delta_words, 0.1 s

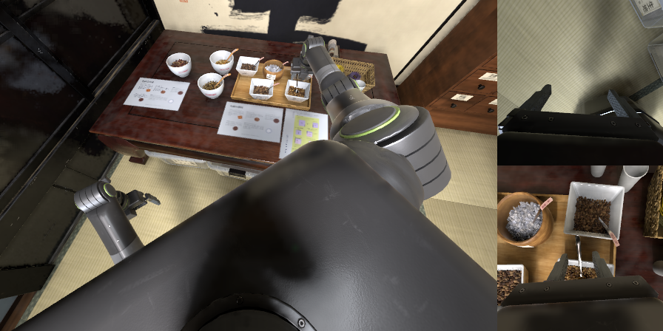R 252 570 769, 2 90 43, 100 0 -5, 47. L -403 642 113, 0 100 0, 83 0 56, 110. Camera 650, 0 90 43, 100 0 0

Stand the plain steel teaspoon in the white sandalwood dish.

R right 0 tipaway 0 open 11 L right 0 tipaway 0
